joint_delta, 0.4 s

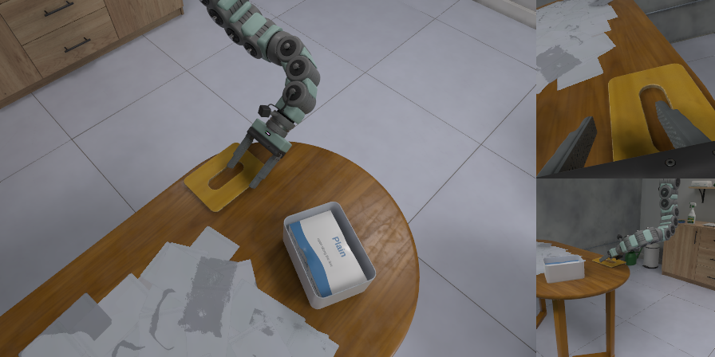R joints -3 1 -7 23 -70 -32 87, 470 -213 42, -1 -83 -56, -100 1 0, 80. Torso joints 347. Camera 925 -554 896, -39 37 -84, 69 72 0

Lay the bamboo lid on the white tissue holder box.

R537500510489526516520500
